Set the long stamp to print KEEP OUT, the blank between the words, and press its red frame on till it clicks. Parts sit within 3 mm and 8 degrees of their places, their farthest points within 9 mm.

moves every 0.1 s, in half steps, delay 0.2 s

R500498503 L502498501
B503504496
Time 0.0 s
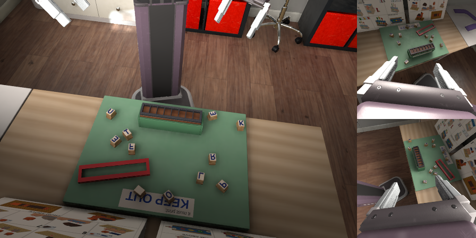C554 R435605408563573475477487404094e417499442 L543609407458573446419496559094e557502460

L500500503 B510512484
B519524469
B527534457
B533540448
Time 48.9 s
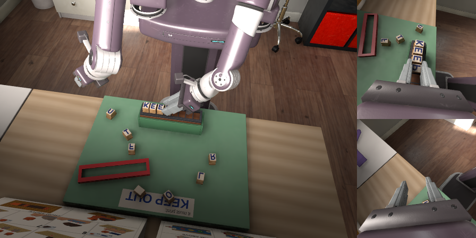C554 R434650393453576546570500571047e470560417 L497666378431571508512500599025e555571413

hold
L500500503
hold
hold
hold
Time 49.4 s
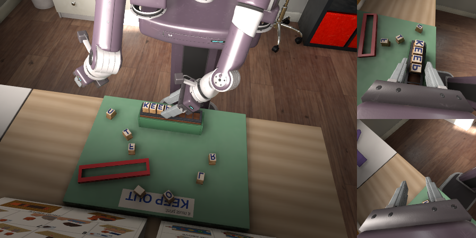C554 R434650393453576546570500571047e470560417 L497667378431572509513500599048e555571412

L502484501
L500472497500496500500
L495470481499490502500
L489472461499482502500
L485478443499474502500
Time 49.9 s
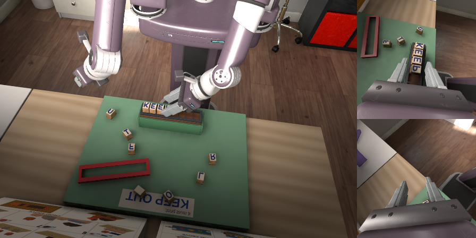C554 R434650393453576546570500571047e470560417 L496662377430571506509501600048e555568414

L482486435498470503500
L481492430498468503500
L479496429499466502500
L480498427499466502500
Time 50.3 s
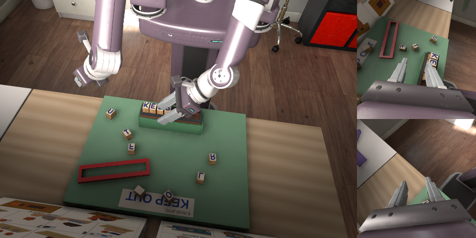C554 R434650393453576546570500572047e470560417 L492659363429570491488501599048e554569411

L482502428499466502500
L482506428499464502500
L482506431497464500500
L482508428497464500500
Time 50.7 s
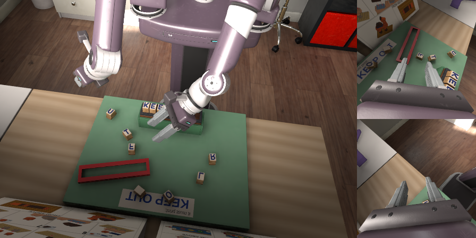C554 R434650393453576546570500572047e470560417 L488660346433569473463500593048e550572407

L482512428497466500500
L484516429499466502500
L484518429499464502500
L483522434497466500500
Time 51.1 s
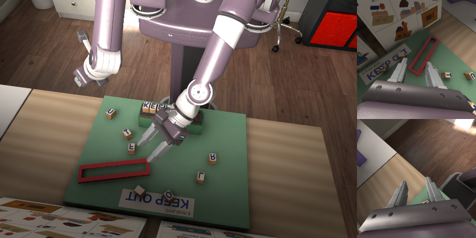C554 R434650393453576546570500572047e471560417 L484663330442569457441500581048e544579402

L485526441497470500500
L489528449499474502500
L492530461499480502500
L495526476497488500500
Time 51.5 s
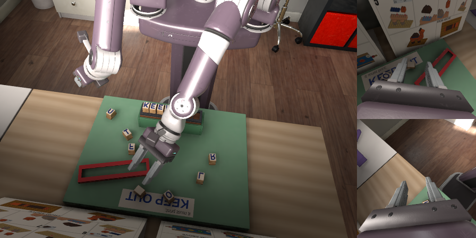C554 R434650393453576545570500572047e471560417 L480668317452568445424500565048e537587396

L499520489497494500500
L501510498
L502504501
L502500501500500500500
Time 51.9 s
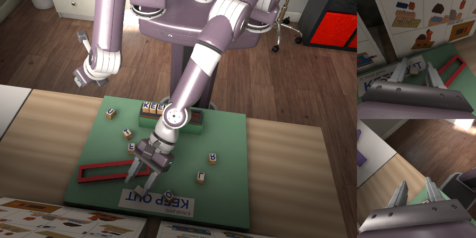C554 R434650393453576546570500572047e470560417 L479673313455568442421500561048e535593395

hold
hold
hold
hold
hold
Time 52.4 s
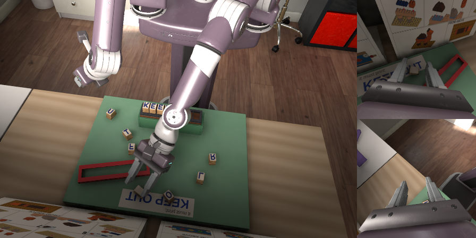C554 R434650393453576546570500571047e470560417 L479673313456568442421500561048e535593394

L503496502
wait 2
L502498501
hold
L502502501500498500489
L503510500500496500500
L503518500
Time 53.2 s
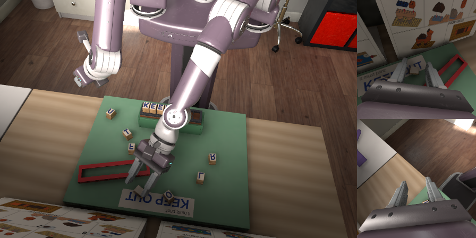C554 R434650393453576546570500571047e470560417 L479674313456568441420500560039e535593394

L503524502499496502500
L503522502
L502518501
L502514501
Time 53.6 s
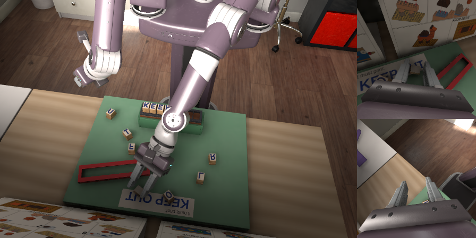C554 R434650393453576546570500571047e470560417 L479679313457568440419500558037e535599395

L502506501
hold
hold
L502498501500500500484
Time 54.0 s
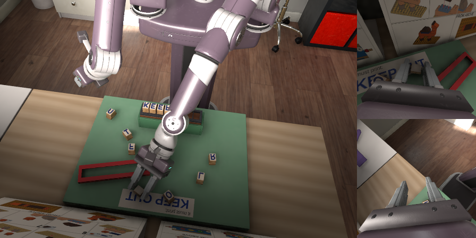C554 R434650393453576546570500571047e470560417 L479681313457568440419500558037e535602395

hold
hold
hold
hold
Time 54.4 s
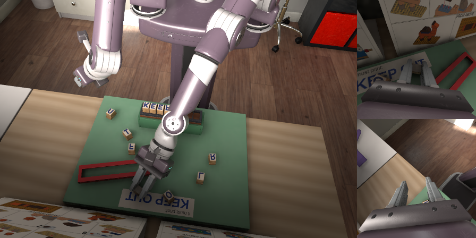C554 R434650393453576546570500571047e470560417 L479681313457568440419500558025e535601395

hold
L502484504
L504470505
L506456512500504500500
L509444522500510500500
L515440539500518500500
L521442554501526498500
